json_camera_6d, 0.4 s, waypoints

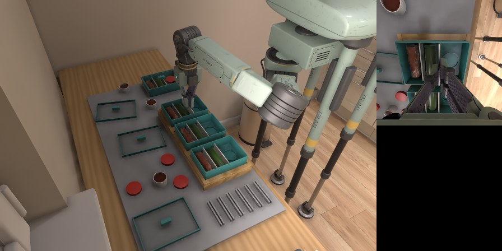R -1 -88 1016, 0 74 67, 90 -29 31, 2. Base. Camera 715, 0 -74 -67
{"arm": {"position": [-0.001, -0.088, 1.016], "rotation": [-0.429, -0.608, 0.668, 0.903, -0.292, 0.314], "gripper": 0.002}, "base": [0.000, 0.000, 0.000]}

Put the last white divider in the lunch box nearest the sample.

{"arm": {"position": [-0.001, -0.080, 1.023], "rotation": [-0.430, -0.607, 0.668, 0.903, -0.291, 0.317], "gripper": 0.000}, "base": [0.000, 0.000, 0.000]}
